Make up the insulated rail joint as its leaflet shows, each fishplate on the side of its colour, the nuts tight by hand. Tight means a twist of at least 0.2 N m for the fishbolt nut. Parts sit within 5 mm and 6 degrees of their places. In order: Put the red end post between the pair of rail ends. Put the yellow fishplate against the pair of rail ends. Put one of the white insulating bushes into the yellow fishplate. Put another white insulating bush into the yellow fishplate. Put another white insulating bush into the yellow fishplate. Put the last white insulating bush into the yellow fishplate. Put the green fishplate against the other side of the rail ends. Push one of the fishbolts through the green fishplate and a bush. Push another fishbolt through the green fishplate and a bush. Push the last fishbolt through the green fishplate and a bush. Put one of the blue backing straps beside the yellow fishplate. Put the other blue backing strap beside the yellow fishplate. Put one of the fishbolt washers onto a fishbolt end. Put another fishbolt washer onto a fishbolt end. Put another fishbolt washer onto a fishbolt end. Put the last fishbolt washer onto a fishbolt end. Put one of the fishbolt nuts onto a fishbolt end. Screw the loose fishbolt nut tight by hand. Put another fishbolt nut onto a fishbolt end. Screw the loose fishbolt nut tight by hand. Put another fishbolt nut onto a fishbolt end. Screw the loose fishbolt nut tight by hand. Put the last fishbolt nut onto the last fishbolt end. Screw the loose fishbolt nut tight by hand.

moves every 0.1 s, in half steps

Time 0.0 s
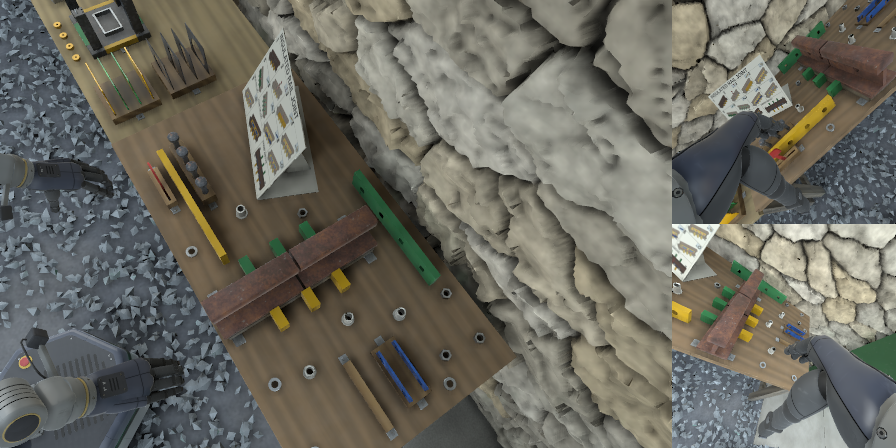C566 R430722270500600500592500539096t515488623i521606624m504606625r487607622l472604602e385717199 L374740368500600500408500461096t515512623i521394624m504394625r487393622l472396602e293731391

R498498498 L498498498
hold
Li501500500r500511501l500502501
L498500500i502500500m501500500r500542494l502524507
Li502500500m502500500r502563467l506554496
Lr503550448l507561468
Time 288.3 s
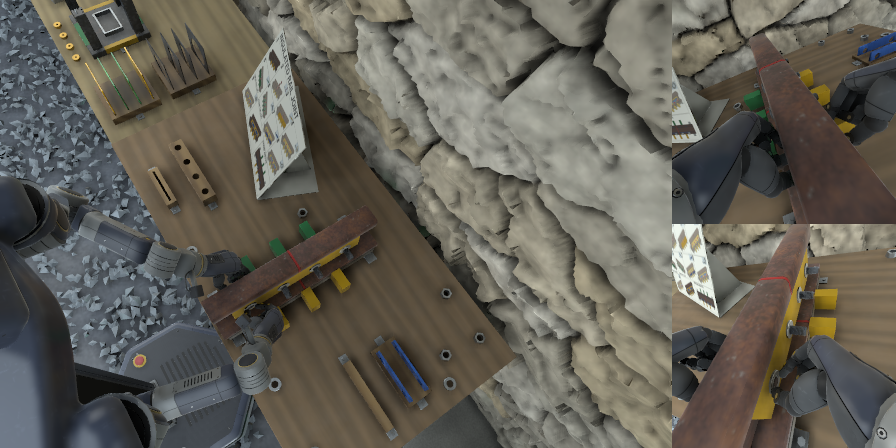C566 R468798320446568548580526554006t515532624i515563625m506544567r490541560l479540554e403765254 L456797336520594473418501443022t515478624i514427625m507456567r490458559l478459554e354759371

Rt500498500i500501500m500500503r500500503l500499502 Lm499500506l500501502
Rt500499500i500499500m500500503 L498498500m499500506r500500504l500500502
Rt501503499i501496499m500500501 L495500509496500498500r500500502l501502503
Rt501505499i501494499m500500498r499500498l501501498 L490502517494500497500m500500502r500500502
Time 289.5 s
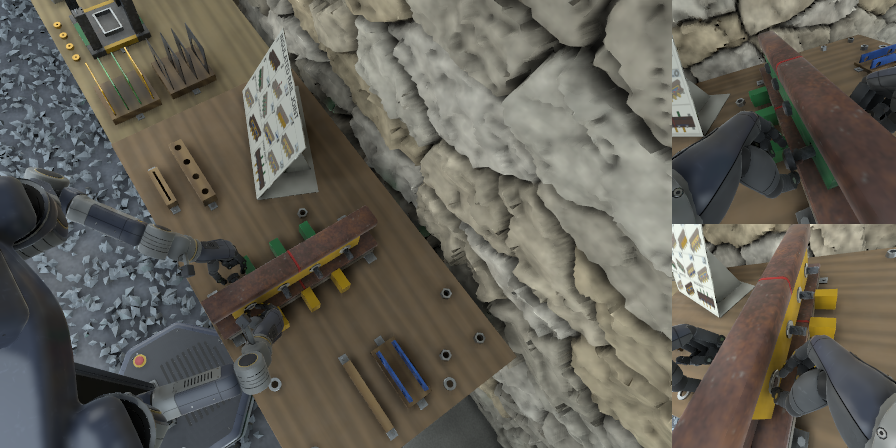C566 R468798320446568548580526554006t515532624i516563625m507543568r490541561l478540555e403765254 L453798343524590464417500445024t515481625i515426625m506457574r490460566l479461559e345750378

Rm500500503r500499502l501499502 Lt500495500i500504500
Rm500500503r500500502l501500502 Lt500494500
Rr500500502 Li500505500
Rt500502500i500498500m500500501r500500501 Lt500500499i500505500
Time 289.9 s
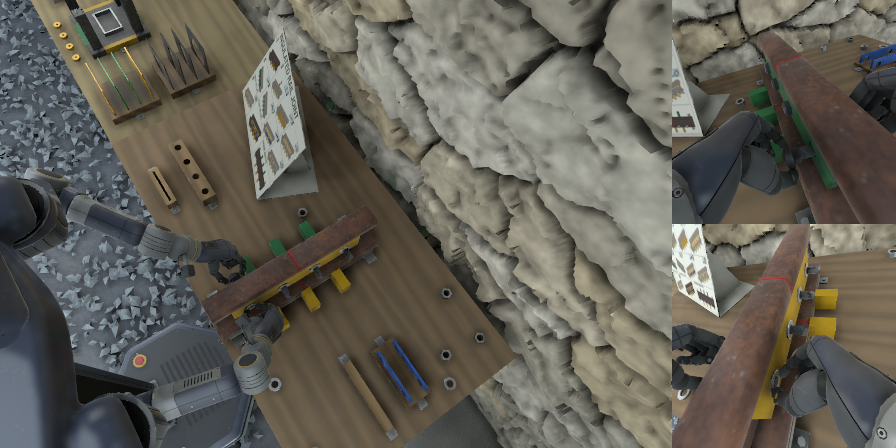C566 R468798320445568548580526554006t515531623i515563625m507543571r490541563l479540557e403765254 L453798343524590464417500445018t515476625i515430625m506457574r490460566l479461559e345750378

Rt500503500i500496500m500500498r500500499l500500499 Lt500501500
Rr500500497l500500498 Li500502500
Rt501501500m500501498 Lt501491499i501506499r500500499l500500499
Ri500498500r500500499 Lt502482496i502514496m500500497r500500497l500500498
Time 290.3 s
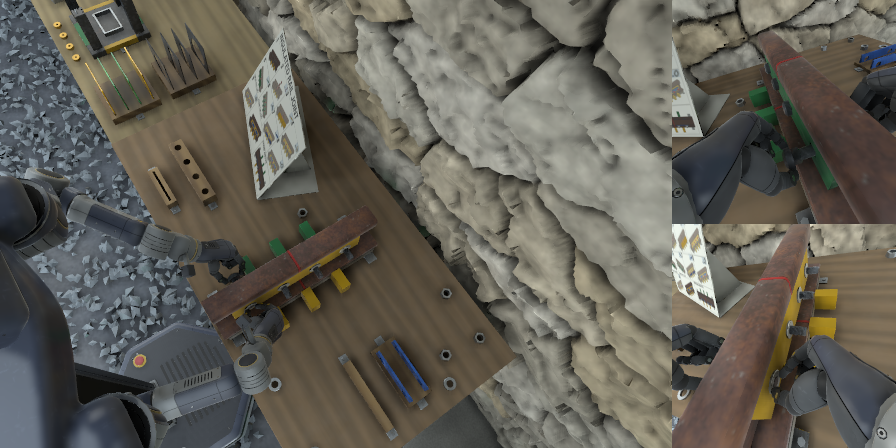C566 R468798320446568548580526554005t515532624i515562625m507544568r490541561l479540555e403766254 L453798343524590464417500445017t515476624i515432625m506457574r490460566l479461559e345750378

Rt501500500i500499500r500500501 Lt502477493i503520493l501500497
Rt500499500i500500499m500500501l500500501 Lt502479494i503520493m500500497r500500497
Ri500501499m499500502r500500502l500500502 Lt502479494i503521493m500500497r500500497l501499497
Rt500501500i500498500m499499503 Lm500500497r500500497
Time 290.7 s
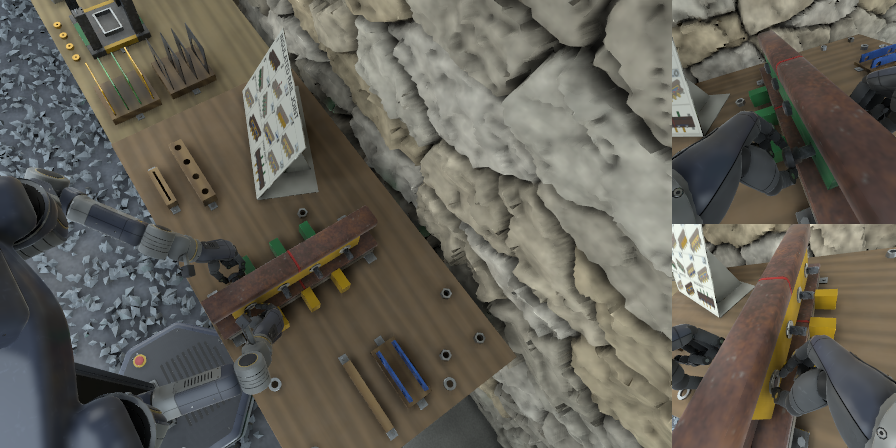C566 R468798320446568548580526554006t515532624i515563625m506544570r490541562l478540556e403765254 L453798343524590464417500445015t515475624i516433625m506457569r490460562l479461555e345750378

Rr500500502 Lm500500497r500500497l500500498
Rt501498500i500501500l501500501 Lm500500497r500500497l500500498
Rt501500500i500498499
Rt501498500i500501499m500501501 L498498498m500500497r500499498l500499498
Rt500501500i500498500r500500501
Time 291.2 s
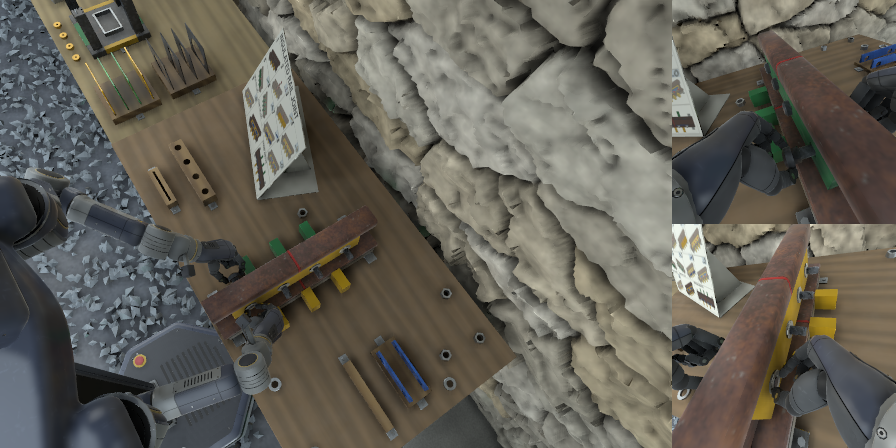C566 R468798320446568548580526554006t515532624i515563625m506543572r490541564l479540558e403765254 L453798343524590464417500445015t515475624i516433625m506457565r490460558l479460553e345750378

Rm500500501
Rl500499501 L498498500m500499498r500499498l500499499
hold
hold
L502498496495500507500m500499500r499498499
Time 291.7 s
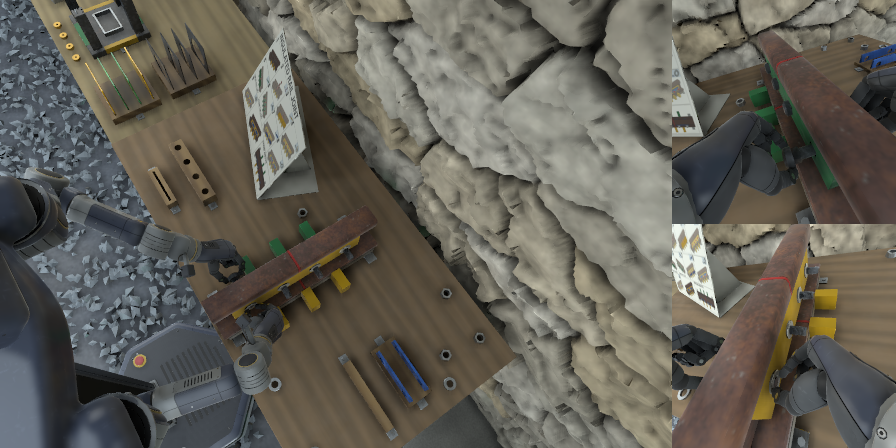C566 R468798320446568548580526554005t514532624i515562625m506543573r490541565l479539558e403765254 L453798343524590464417500445016t515475624i516433625m506456563r490458556l478459551e345749378

L507498489489500515500
L515498484486500521500
L518498480484500524500
L512498481489500515500
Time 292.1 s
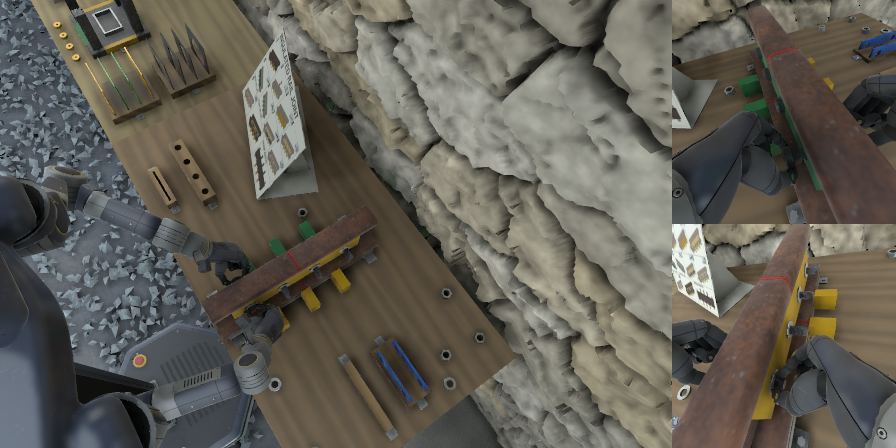C566 R468798320446568548580526554006t514531624i515562625m506543573r490541565l479539558e403765254 L455797340510588454418481446016t514475624i516433625m506455563r490457556l478459551e355752381

Rt501501500i500499500 L507498485500500500500
L499498492509500487500
L495496494514500479500
L495498494516500474500
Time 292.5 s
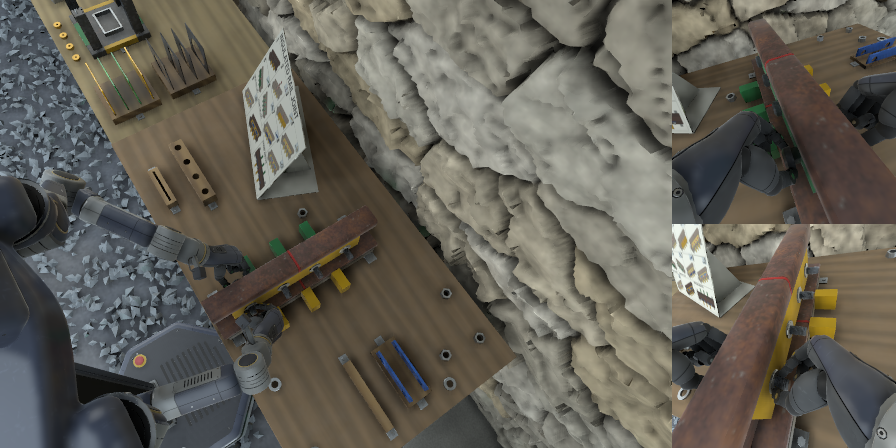C566 R468797320446568548580526554006t514531624i515563626m506543573r490541565l479539558e403765254 L456797339519590460417493445016t515475624i516433625m506455563r490457556l478459551e353753379

L497498494518500474500
L495498494518500476500e470498483
L495496494516500476500e478492496
L496498496512500481500e496484517
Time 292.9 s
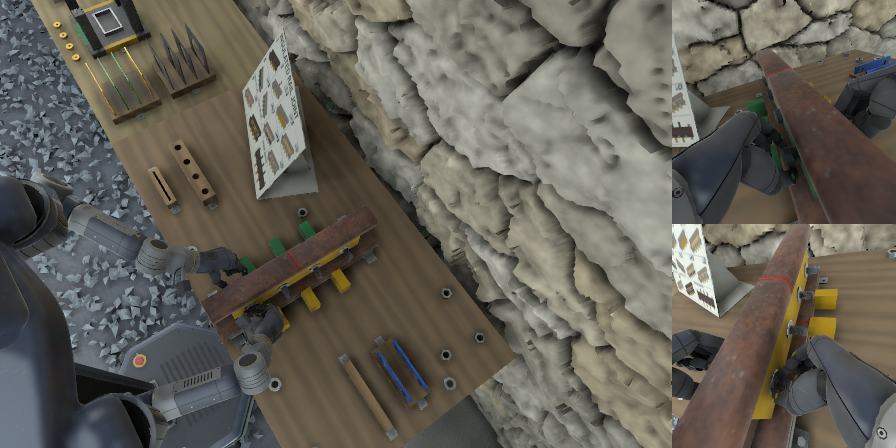C566 R468798320446568548580526554006t514531624i515563626m506543573r490541565l479539558e403766254 L456797338536589471418515445016t515475624i516433625m506455563r490457556l478459551e346752376

L494500497509500487500e518474542
L492506497509500491500e562452582
L500498496507500489500e600436599
Rt501498500i500501499 L504494498e579454563
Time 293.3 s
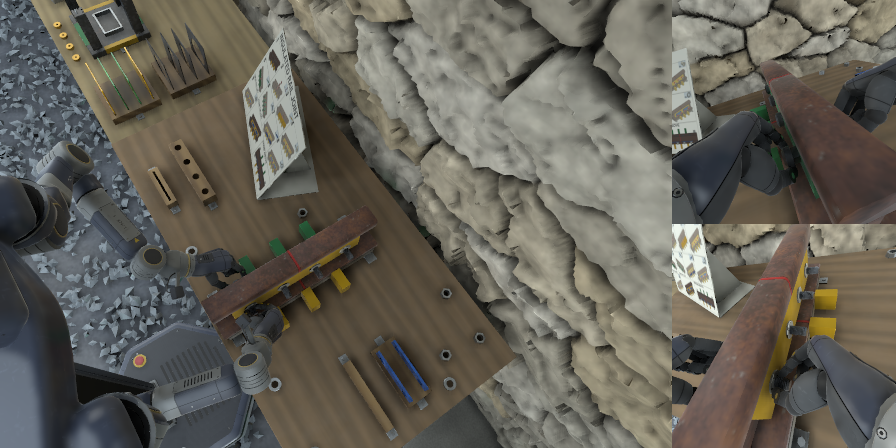C566 R468798320446569548580526554006t514531624i515562626m506543573r490541565l479539558e403765254 L456797338542587476419524446015t515474624i515432625m506455563r490457556l478459551e359742391

Rt501501500i500499500 L504496498496500502500e537480525
Ri500499500 L504498498491500513500
L506498497488500519500
L508498497486500521500
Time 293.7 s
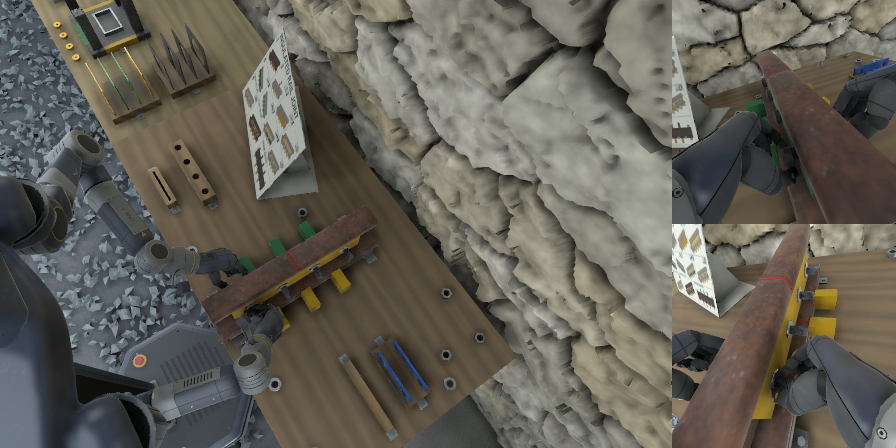C566 R468797320446568548580526554006t515531624i515563626m506543573r490541565l479539558e403765254 L456797338533589469417512445016t515474624i516433625m506455563r490457556l478459551e366738396

L506498495488500517500
L505498493493500509500
L505498491
hold
